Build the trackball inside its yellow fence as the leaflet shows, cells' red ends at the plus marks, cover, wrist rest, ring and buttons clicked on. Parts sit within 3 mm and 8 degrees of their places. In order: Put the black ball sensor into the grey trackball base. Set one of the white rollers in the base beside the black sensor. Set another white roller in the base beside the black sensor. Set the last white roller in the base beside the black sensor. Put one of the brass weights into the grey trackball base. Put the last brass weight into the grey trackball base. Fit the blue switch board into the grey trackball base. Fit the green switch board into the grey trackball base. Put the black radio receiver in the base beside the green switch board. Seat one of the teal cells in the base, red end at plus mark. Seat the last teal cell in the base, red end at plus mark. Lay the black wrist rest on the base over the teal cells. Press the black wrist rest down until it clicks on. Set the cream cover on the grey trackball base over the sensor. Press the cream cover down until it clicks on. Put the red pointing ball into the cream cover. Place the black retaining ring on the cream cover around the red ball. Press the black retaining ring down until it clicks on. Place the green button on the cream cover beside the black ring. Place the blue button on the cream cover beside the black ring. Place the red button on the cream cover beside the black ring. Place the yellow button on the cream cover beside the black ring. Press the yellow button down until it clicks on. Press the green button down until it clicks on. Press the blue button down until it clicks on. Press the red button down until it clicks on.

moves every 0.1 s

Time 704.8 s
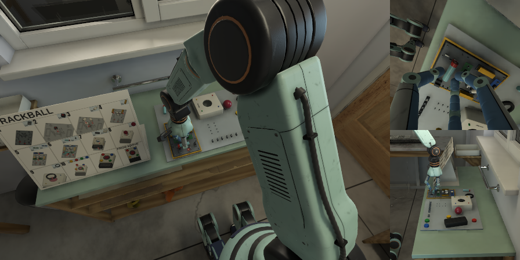C557 R489659344500600500470500595016t500468647i508504647m493504647e523529302 E483557

hold
hold
Rt500510500i501501500m499501500
Rt500522500
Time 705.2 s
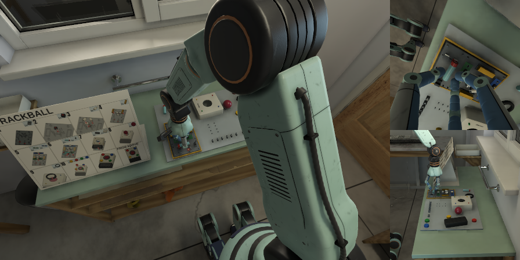C557 R489659344500600500470500595014t500473647i508504647m492504647e523529302 E483557

hold
hold
hold
hold
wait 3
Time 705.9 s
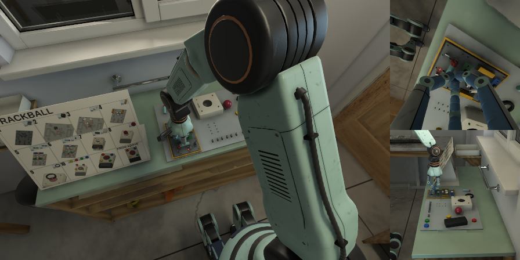C557 R489659344500600500470500595004t500490647i508505647m492505647e523529302 E483557

R501501494t500505500i495497500m505497500
R503502490500499500500
R502503492t500505500
R500505497t500505498i493496496m507496496
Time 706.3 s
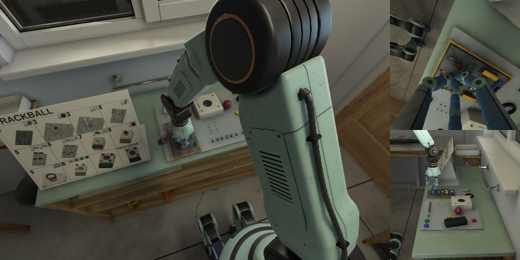C557 R490660342500600500469500595000t500492648i507504648m493504648e523528301 E483557

R500508500i494496496m506496496
R500511500i494497497m506497497
R500512500t500506497i493496496m507497496
R500513499m507496496
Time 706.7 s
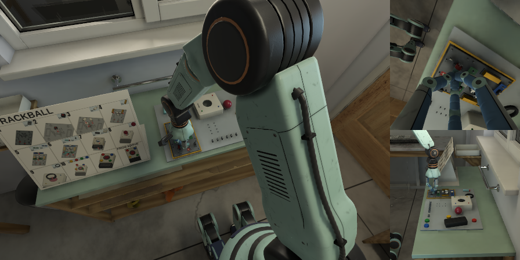C557 R490662342500600501469499595000t500492648i506503647m494503647e522530303 E483557

R501514499
R501517499i493498497m507498497
hold
Rt500514493i484494492m516494492
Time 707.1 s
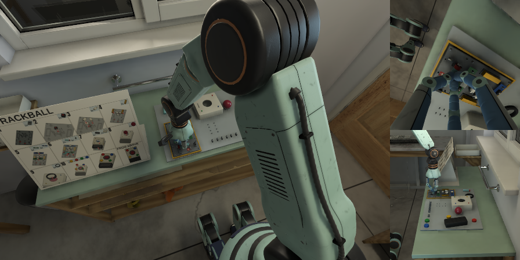C557 R489663342500600501469499595000t500492648i506501646m493501646e522530303 E483557

Rt500530479i467483471m534483471
R501516498t500541464i457477448m544477448
R501513498t500542462i456476445m544476445
R501501499t500539467i458478452m542478452
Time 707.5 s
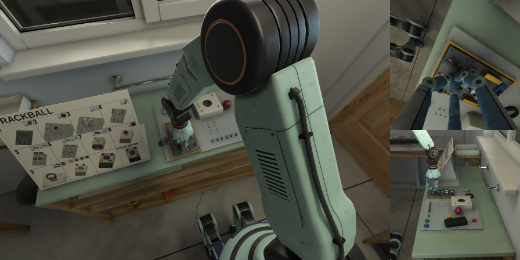C557 R490663342500600501469499595000t500493647i505501645m495501645e522530303 E483557

R501489499t500536472i461479459m539479459
R500488500t500535472
R500493499i461478457m540478457
Rt500536470i460478455m540478455
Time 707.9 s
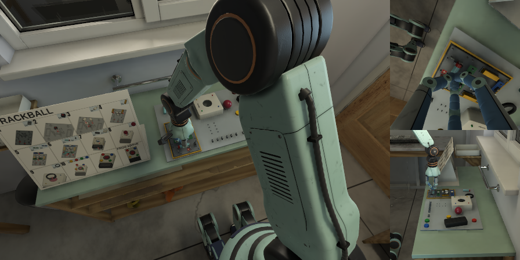C557 R490660341500600500469500595000t500493647i505502646m495502646e523528301 E483557

Rt500537470i460478454m541478454
Rt500537469i459478453m541478453
Rt500538468i459477451m541477451
Rt500525481i469483471m531483471
Rt500495497i503503501m497503501
Rt500481499i504503501m496503501
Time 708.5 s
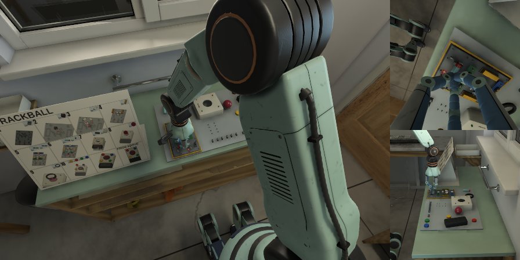C557 R490660341500600500469500595000t500490646i506502646m494502646e523528301 E483557

Rt500479500
Rt500480501
hold
Rm500501500
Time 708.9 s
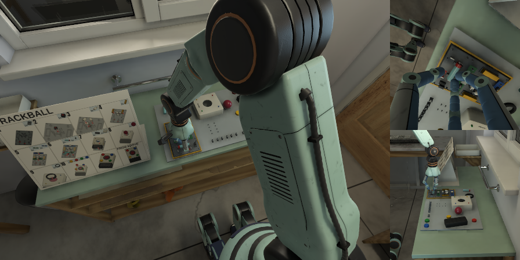C557 R490660341500600500469500595018t500468646i509504647m491504647e523528301 E483557

hold
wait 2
R496498507500495500500
R491496517500487500500
R484497530500476500500
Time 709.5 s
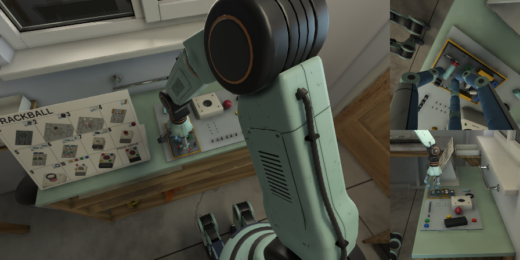C557 R488659345500600500460500592019t500468646i509504647m492505647e523529302 E483557

R478498541500467500500
R473499549499461500500
R471500552499458501500
R472501551500458501500
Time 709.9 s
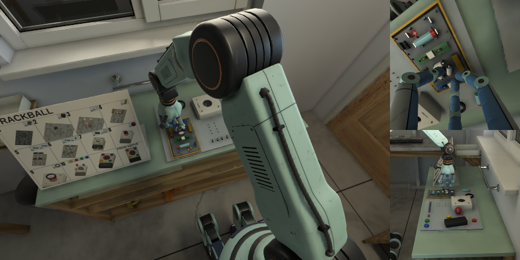C557 R477658364500600499418501557019t500468646i509504647m492505647e517541311 E483557

R472502551501458501500
R473504550501460501500
R475507546501463501500
R481510533501473501500
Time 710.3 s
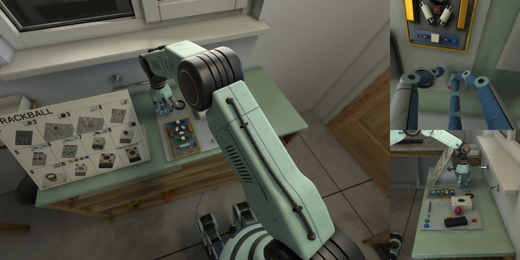C557 R465660386500600499400500500019t500468646i509504647m492505647e510562321 E483557

R488511521501483500500
R494509511501491500500
R498505503
R500502501
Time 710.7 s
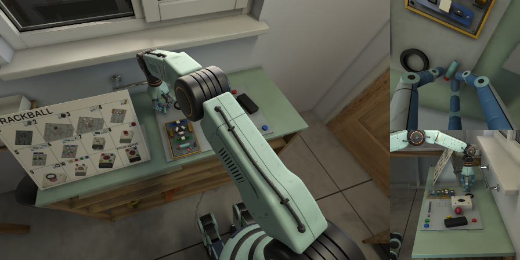C557 R462663391500600500401500483019t500468646i509504647m492505647e508573324 E483557

hold
hold
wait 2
R500501498
R500503497
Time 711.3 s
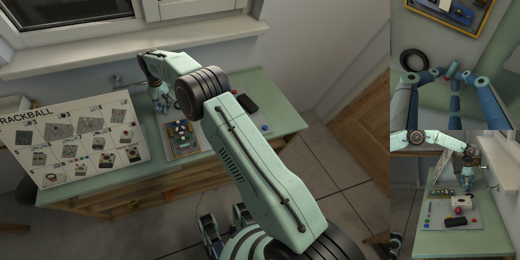C557 R462663391500600500401500484019t500468646i509504647m492505647e508572324 E483557

R500506498
R500509499
R500508500
R500506500
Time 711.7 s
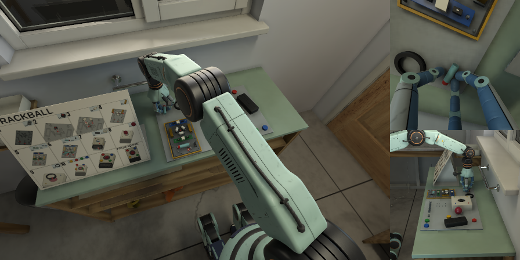C557 R462666390500600500401500484019t500468646i509504647m492505647e508574324 E483557

hold
hold
Rt500504501i495498500m505497500
hold
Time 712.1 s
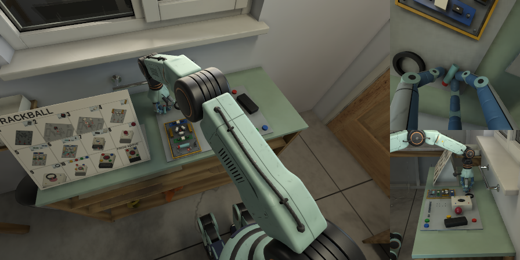C557 R462667391500600500401500484018t500468646i508504647m492505647e508574324 E483557

Rt500505500
Rt500506500
Rt500506500i497499499
Rt500506500
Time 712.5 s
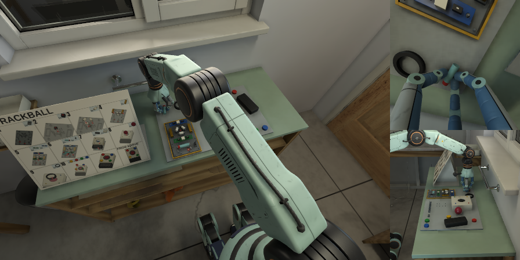C557 R461667391500600500401500484010t500476647i506503648m493504648e508574324 E483557

Rt500502499i496498498m505497497
Rt500504498i492496495m509495495
Rt500505497i490494494m511494494
Rt500506498
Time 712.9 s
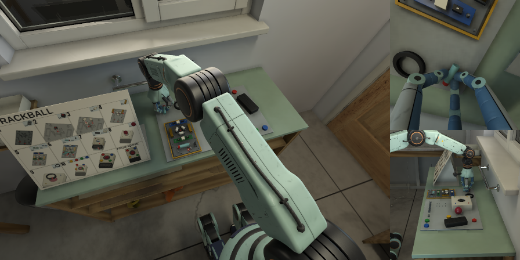C557 R461667391500600500401500484008t500477646i506503647m494503648e508574324 E483557

hold
hold
R501495500
R501490499500501500500
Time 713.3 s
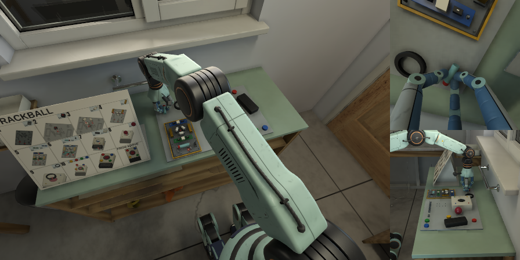C557 R462665391500600500401500484008t500477647i506502647m494503648e508573324 E483557

R504487493500505500500
R508487484500512500500
R516488470500523500500
R523490457500533500500
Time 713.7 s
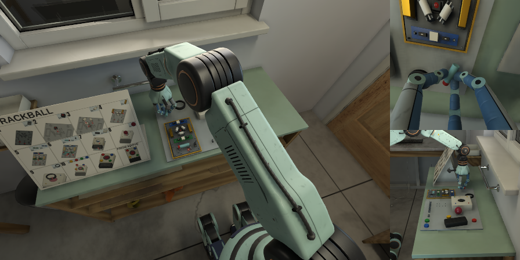C557 R467661381500600501400500510008t500477647i506502647m494503648e511560320 E483557

R527490449500539500500
R529492447499541499500
R530495446499542499500
R529499446499542499500
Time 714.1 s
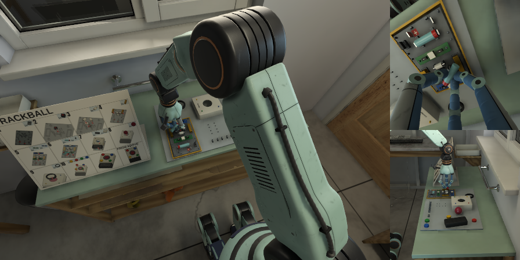C557 R480658358500600501425499566008t500477647i506502647m494503648e518538309 E483557

R528502448499541500500
R526504452499538500500
R519505465499527499500
R512507478499517499500
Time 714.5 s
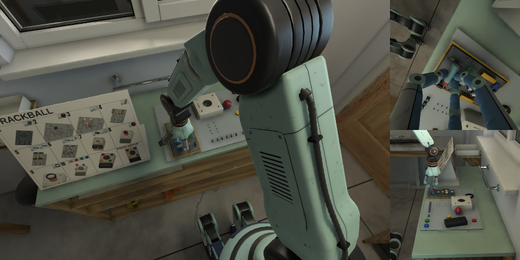C557 R490660340500600501465499594008t500477647i506502647m494503648e523528301 E483557

R505506490500508499500
R501504497
R500502500499500500500
R500501500
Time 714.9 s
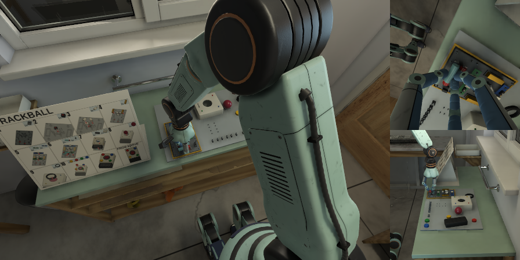C557 R491661339500600500469500595008t500477647i506502647m494503648e523528301 E483557

hold
hold
hold
R501501501500502500500
R502503501500503500500
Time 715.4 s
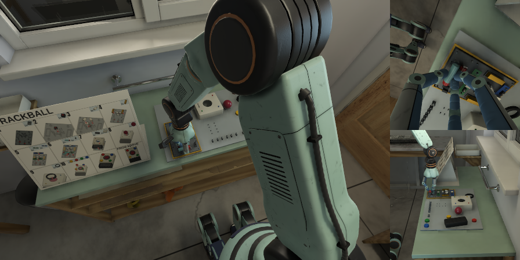C557 R491662339500600500470500595008t500477647i506502647m494503648e523528301 E483557

R501503501500502500500
R500503500
hold
R499501500
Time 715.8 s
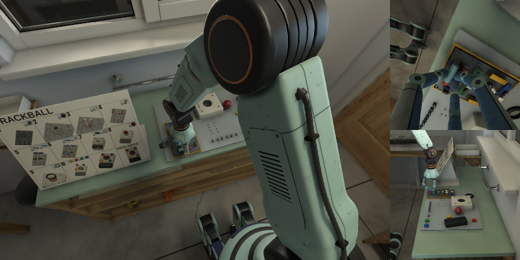C557 R491663339500600500472500596008t500477647i506502647m495502647e523529302 E483557

R499502500
R499503500
hold
hold
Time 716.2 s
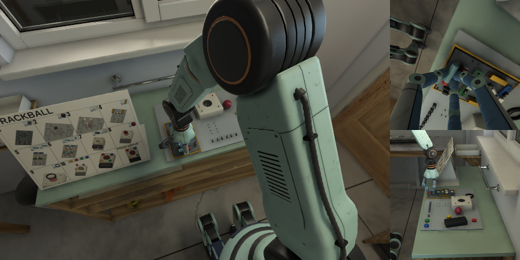C557 R491663339500600500472500596008t500476647i506501647m494501647e522529302 E483557

hold
Rt500498499i501503500m499503500
hold
Rt500498499
R500501501t500497500
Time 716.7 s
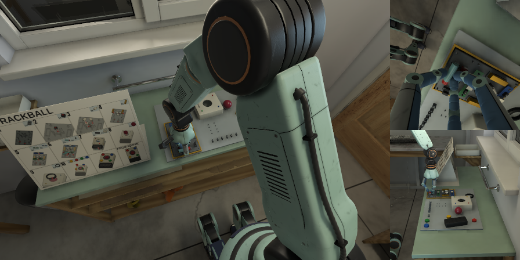C557 R491663339500600500472500596011t500474646i507501647m494501647e522529302 E483557

Rt500496500i500503500m500502500
Rt500495500i500502500
Rt500495500
Rt500496501
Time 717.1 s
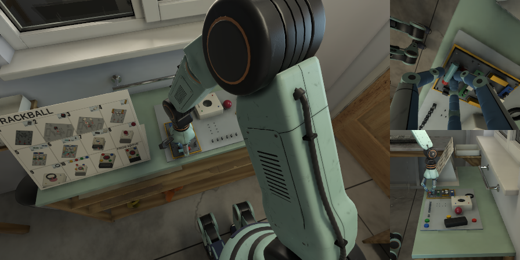C557 R491663339500600500472500596015t500468646i507501646m494501646e522529302 E483557

Rt500498501
hold
Rt500501500
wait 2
R499500502
R499498503
R499492503
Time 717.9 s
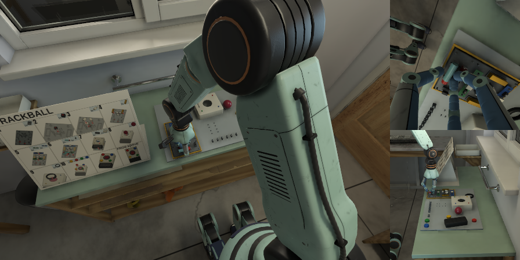C557 R491663339500600500472501596015t500467647i507501646m493501646e522529302 E483557

R500486502
R500489500
hold
hold
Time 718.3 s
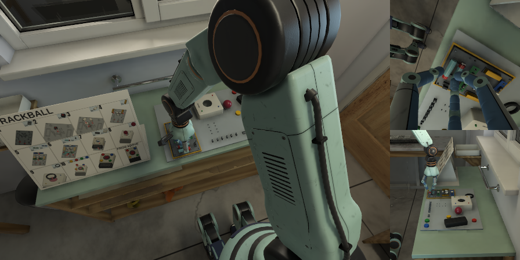C557 R491659339500600500472500596016t500467647i508503647m493503647e524527300 E483557

hold
Rt500521500i501502500m498502500
Rt500522500
Rt500519499m499501500
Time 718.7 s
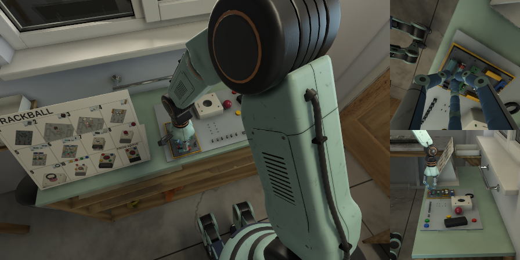C557 R491659339500600500472500596006t500486647i508504647m492505647e524527300 E483557

Rt500508499
hold
hold
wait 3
R502501494500499500500t500505500i496498500m505497500
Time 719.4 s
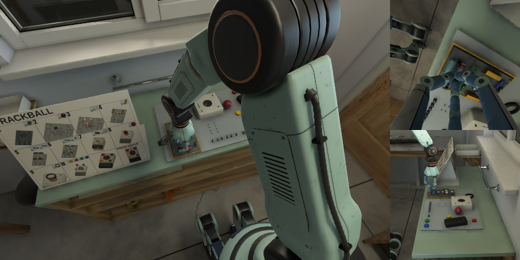C557 R491659339500600500472500596004t500490647i508505647m492505647e524527300 E483557

R503503489500497500500
R502505491t500505500i495497500
R500506497t500505498i494496497m507496496
R500507500500500500500t500506497i493496496m508496496
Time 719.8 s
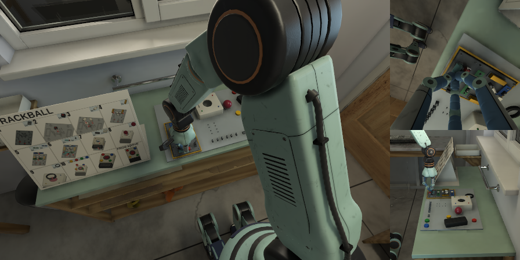C557 R492661336500600500469500595000t500493648i507504648m493504648e524527300 E483557

R500509500m507496496
R501511499i493496496m507495496
R501513499t500507497i490493494m510492494
R501515498t500507497i489492494m511491493
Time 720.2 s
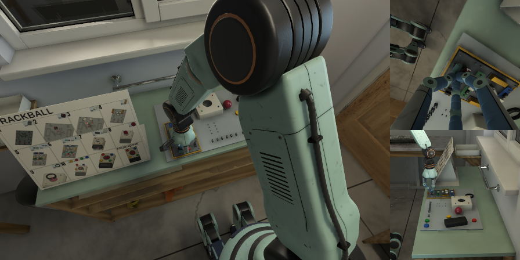C557 R492663337500600500469499595000t500495646i506506648m494506648e523528301 E483557

R501515498t500508496i488491492m512490492
R501516498i487490492m513489491
Rt500509496i486489491m514488491
Rt500509496i485488490m515487490
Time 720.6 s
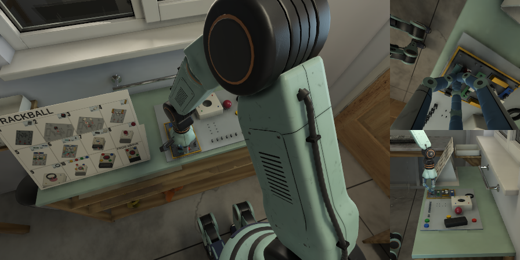C557 R491663337499600501469499595000t500496645i506507648m495507648e522528302 E483557

Rt500510495i484487489m516486489
R501513498t500511495m517486488
R500501498t500512494i482486487m518485487
R500490499i481485487m519485486
R501488499t500513492i480486486m520485485
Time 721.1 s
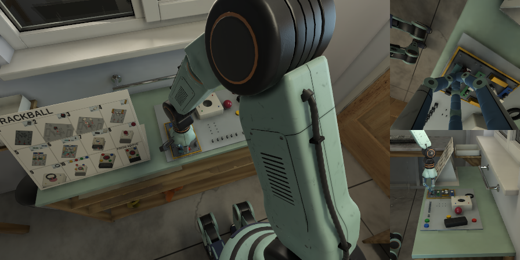C557 R492661336500600500469500595000t500496646i506505648m495505648e524527300 E483557

Rt500514491i479486485m521486484
hold
Rt500516490i478486483m523485482
Rt500517489i477485481m524485481
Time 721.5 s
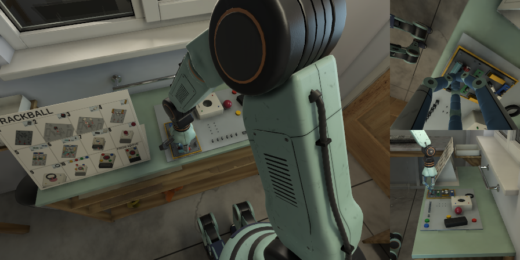C557 R492660336500600500469500595000t500495646i506504647m495505648e524526299 E483557

Rt500518489i476485481m525484480
R501499500500499500500m524484480
R506496505500496500500t500503495i489493490m511493490
R513494512500491500500t500476501i516509499m484508499
R525494522500482500500t500462501i535520500m465520500
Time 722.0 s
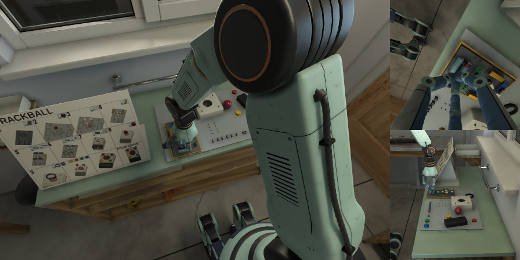C557 R494659338500600500465500594000t500494646i506504647m494504647e526525299 E483557

R536494531500475500500t500460501i536521501m464521501
R542494536500471500500
R544495538500469500500t500489499
R545496539500468500500t500497500m496502499
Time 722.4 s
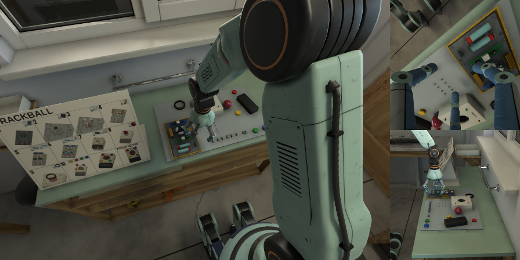C557 R512656354500600500428500570080t500452646i541524647m459524647e534526304 E483557

R546497539500467500500i501500500
R546497539500467500500t500501500i499499500m500499500
R546497539501468500500i499499500
R545497539501468500500
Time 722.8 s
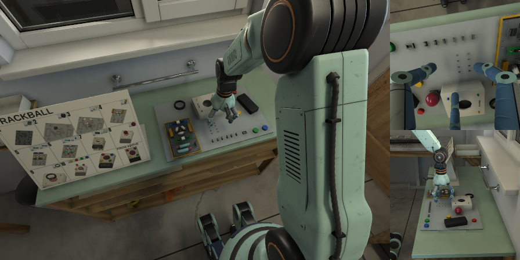C557 R532654371499600500404499528081t500452646i542524647m458524647e543530312 E483557

R545497538501468499500
R545499539500468499500
R544501538500468500500
R543506537501469500500
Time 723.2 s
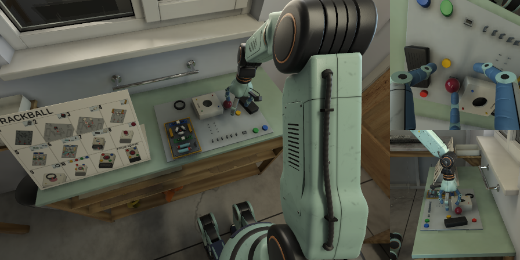C557 R551654389500600499402499480080t500452646i542524647m458524647e551539320 E483557

R540511534501472500500
R529514525501479500500
R518515515501487500500
R508510507501494499500
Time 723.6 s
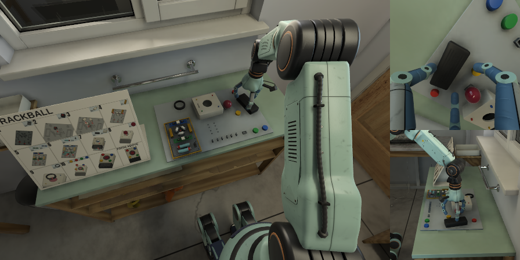C557 R564659400499600500414499450080t500452646i542524647m458524647e558549328 E483557

R502505502
R499503500
R499503500
hold
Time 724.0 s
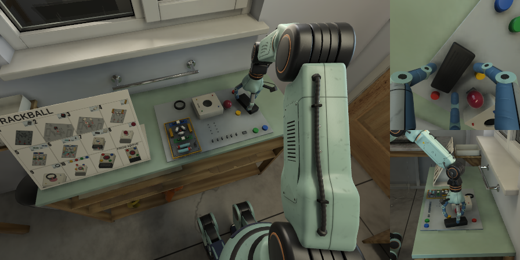C557 R565661401500600500414500448080t500452646i542524647m458524647e558551329 E483557

hold
hold
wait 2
R501502499
R501504499
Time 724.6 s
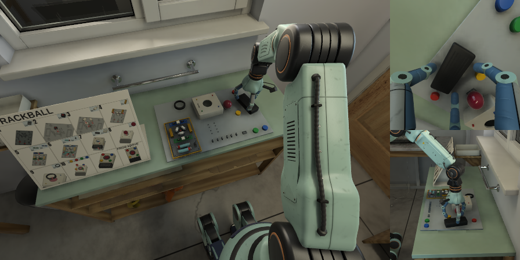C557 R565661401500600500414500448080t500452646i542524647m458524647e558551329 E483557

R501507499
R500509500
R500508500
R500505500
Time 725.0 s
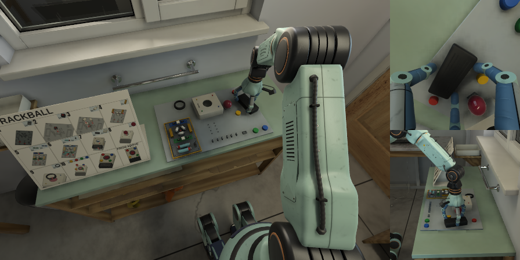C557 R565664401500600500414500448080t500452646i542524647m458524647e558552330 E483557

R500502500
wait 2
Rt500505500i496498500m504498500
hold
Rt500505500i496498500m504498500
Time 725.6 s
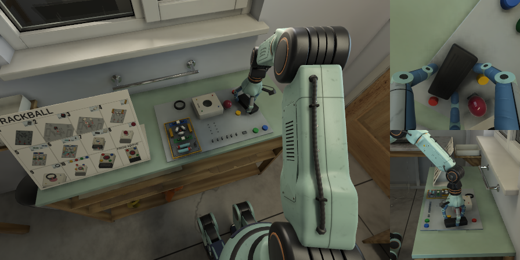C557 R565665401500600500414500448074t500455646i539523647m460523647e558553330 E483557

Rt500505500i496497500m505498500
Rt500505500i496497500m504498500
Rt500499500i496497500m504497500
Rt500504499i494496499m505496499
Rt500510498i488493497m511492497
